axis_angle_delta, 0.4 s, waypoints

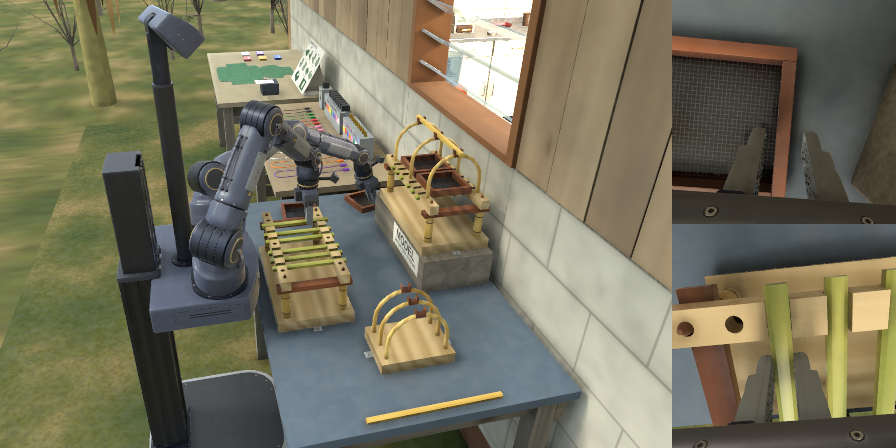R 371 121 179, 1 0 -100, -1 -100 0, 15. L 701 451 49, 33 9 -94, 28 -96 1, 28. Base. Camera 53 -1481 1093, 22 84 -50, 97 -24 1

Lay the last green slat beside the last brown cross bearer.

right position: 0.0 0.0 -1.0; gripper: 0.0
left position: 0.0 0.0 0.0
base: 0.0 0.0 0.0
